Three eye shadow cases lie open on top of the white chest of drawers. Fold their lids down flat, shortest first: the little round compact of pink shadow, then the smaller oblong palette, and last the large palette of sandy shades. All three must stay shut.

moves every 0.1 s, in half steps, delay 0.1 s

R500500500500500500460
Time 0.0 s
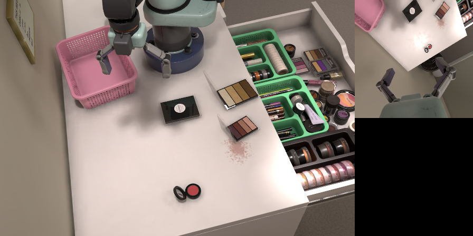C554 R472625365500600500599500485092e479558431

R502514492500496494460
R504536478502488482460
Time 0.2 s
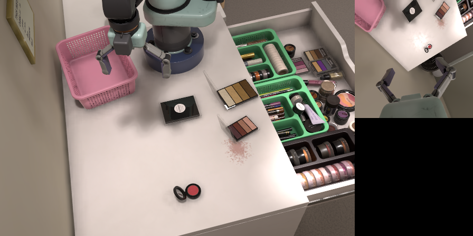C554 R472626365501600500599499486090e478559430

R504562466502482474460
R506582458504478470460
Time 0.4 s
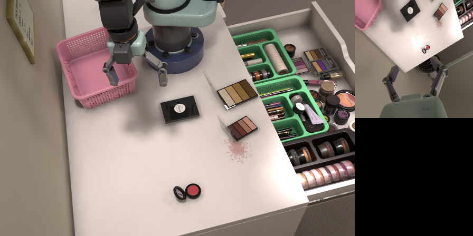C554 R472631362509600501599491491057e475561425

R506594454502478470465
R504600454502478470500
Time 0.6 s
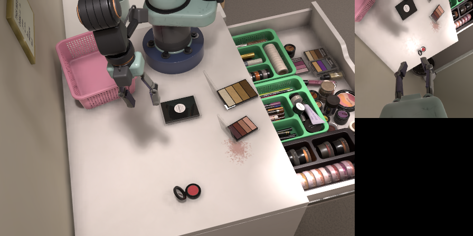C554 R473640357519598504598481499025e471565417

R504600456502478470500
R506602458502478470500
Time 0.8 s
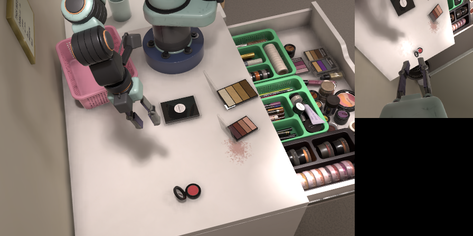C554 R473650353528596507596472506023e466571409

R506602458502480470500
R506602460502480470500
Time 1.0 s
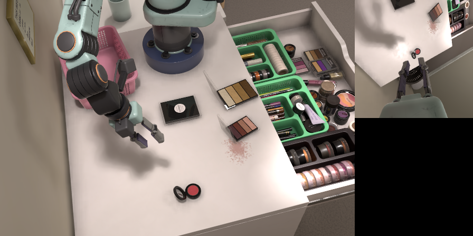C554 R474659349537592510592462512023e461580402

R506602460504480470500
R508604460502478470500
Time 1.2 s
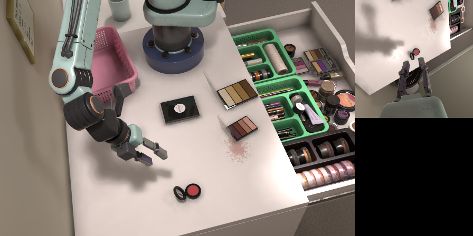C554 R475669345545588514586453517023e456591395

R512596464502478470500
R516582470502480470500
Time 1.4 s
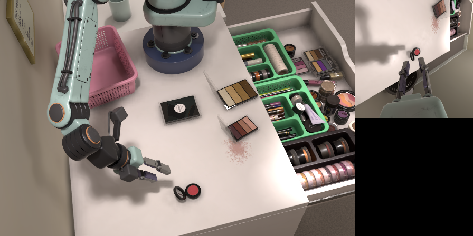C554 R476679341553583518580444523023e452605390

R514558480502484478500
R512534492
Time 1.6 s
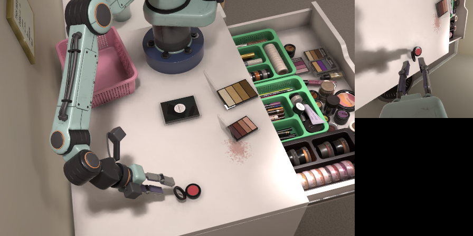C554 R477685339559578522573437527023e451618388

R508516500
hold
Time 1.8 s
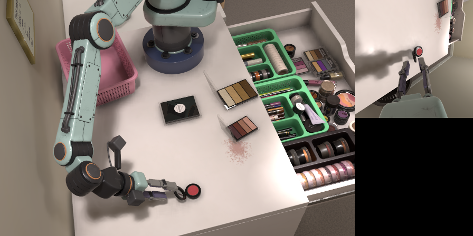C554 R478687339559577523572437528023e451620387

hold
hold
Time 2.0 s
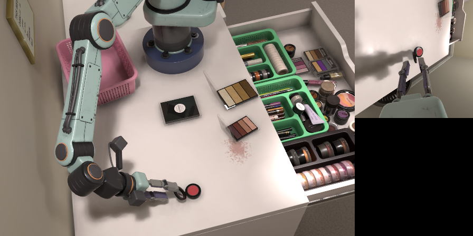C554 R478687339559577523572437528023e451620387

R508508502
R516516504500500500494
R518518506
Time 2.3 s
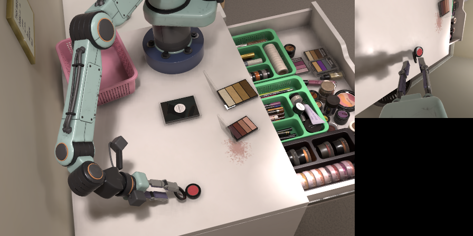C554 R479688339559577523572437528023e452620387

R512512504
R506506502
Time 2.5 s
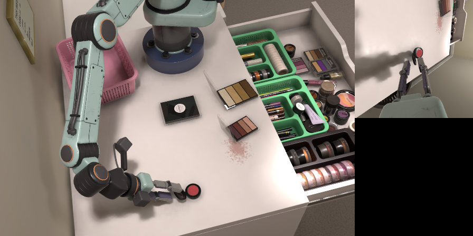C554 R481690340559577523572437528017e452620387

hold
hold
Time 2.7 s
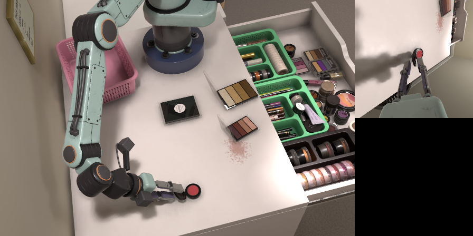C554 R481690340559577523572437528017e452620387

R500500500500500500483
hold
hold
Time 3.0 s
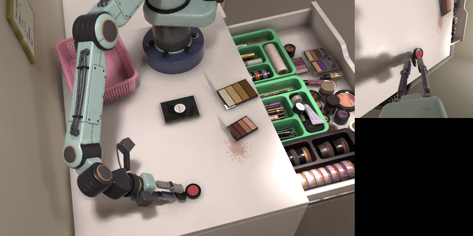C554 R481690340559577523572437528017e452620387

hold
hold
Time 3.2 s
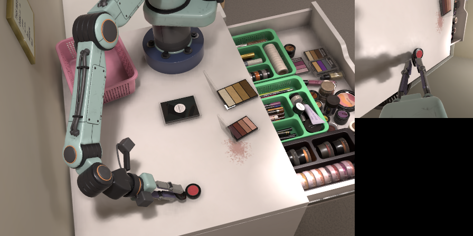C554 R481690340559577523572437528005e452620387

hold
R500500500500500502500
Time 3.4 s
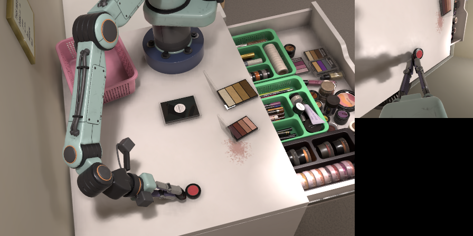C554 R481690340559577523572437528005e452620387

R506496502494500514500
R510492504490500528500
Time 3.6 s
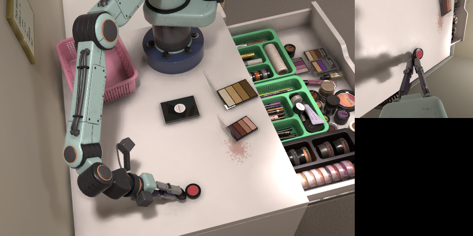C554 R482690340557579522574439529005e454617386

R512490504486500538500
R512490504484500542500
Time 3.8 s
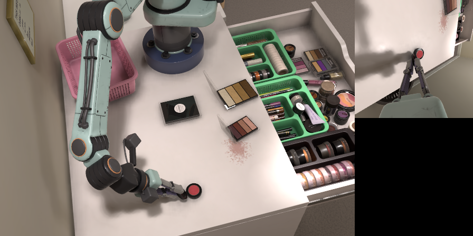C554 R483689341547586518581450531005e460608386

R512492504484500542500
R512494506484500542500
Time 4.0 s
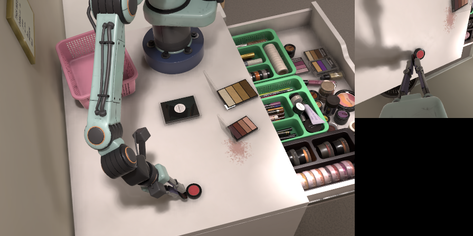C554 R484688341534593513587463534005e468600387

R512494506484500542500
R514496506484500542500
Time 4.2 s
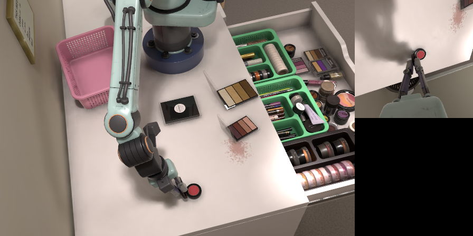C554 R485688342521597508591477535005e477595388

R514496506484500540500
R516498506484500540500
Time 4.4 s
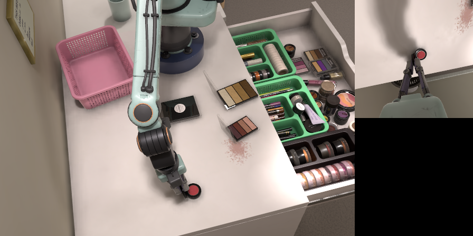C554 R486687342508600503593492536005e485591390

R516500506486500540500
R516500506486500542500
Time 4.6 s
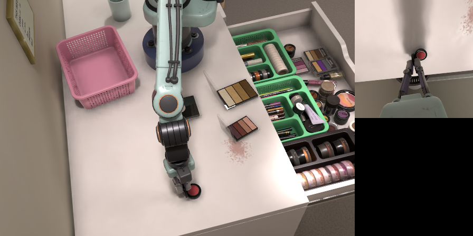C554 R488687343494600497593506536005e493589392

R516502506486500542500
R516504506484500542500
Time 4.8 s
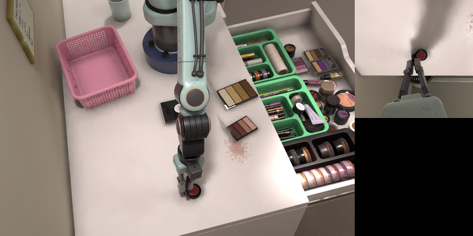C554 R489687343481598493591521535005e501589394

R514504504484500540500
R514506506484500540500
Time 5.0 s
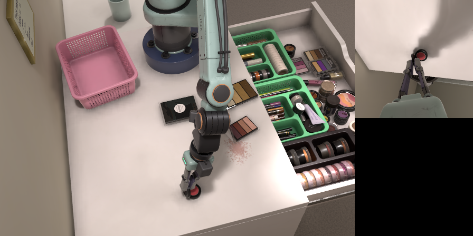C554 R491687344468594487587535534005e508591396

R514506506484500540500
R514508506486500540500
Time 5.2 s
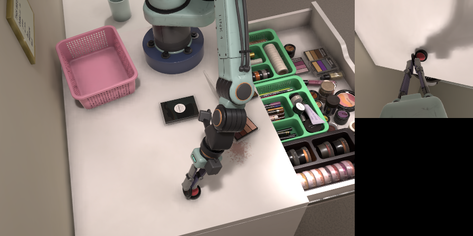C554 R492688344455588482582548532005e515594398

R512508504488500534500
R510506502490500526510
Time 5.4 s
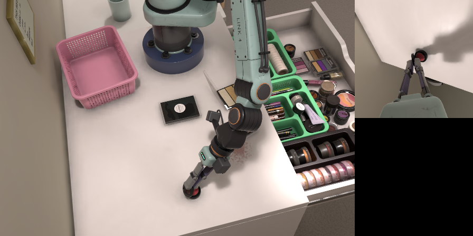C554 R493689345445581479575559529005e521598400

R506504502494500514503
hold
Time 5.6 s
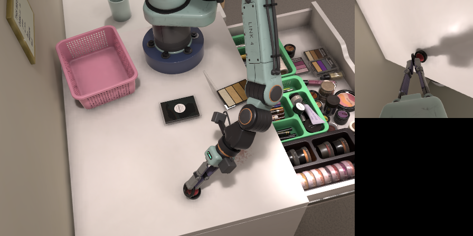C554 R494689345440577476572564528014e524600401

hold
hold
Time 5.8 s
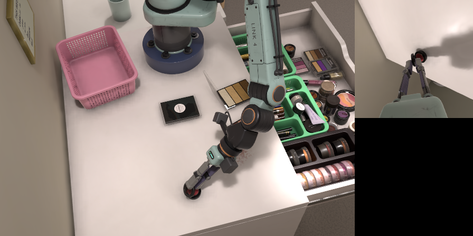C554 R494689345440576476571564528008e524600401

hold
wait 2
R498500500506500486500
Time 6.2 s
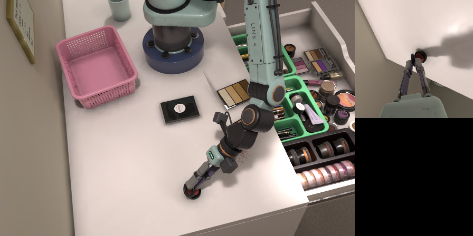C554 R494689345440577476571564528008e524600401

R498500500512500472500
R500496500516502462500
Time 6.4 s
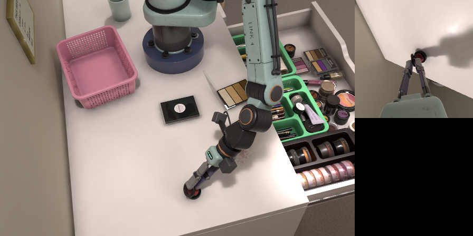C554 R494689345447582479576557530008e520597400

R502494500516500460500
R502496500514500460500
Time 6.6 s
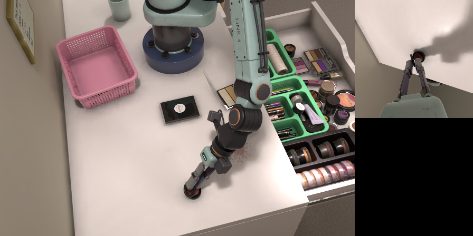C554 R494689345458589484583545532008e514593398

R502498502514500460500
R504502502514500460500
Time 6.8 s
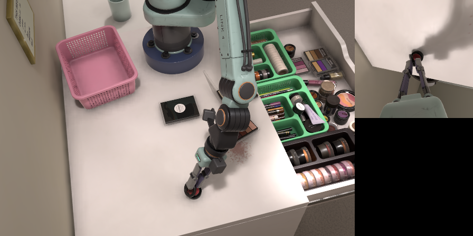C554 R494689345470595488588532534008e508591397

R504502502516500460500
R504504500516500460500
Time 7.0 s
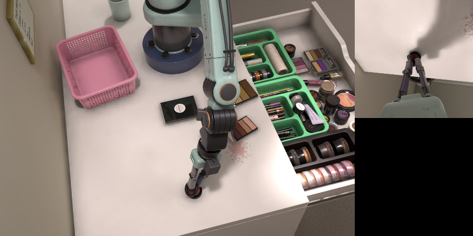C554 R495689345482598493592519535008e502589395

R504506500514500462504
R504508502508500474500
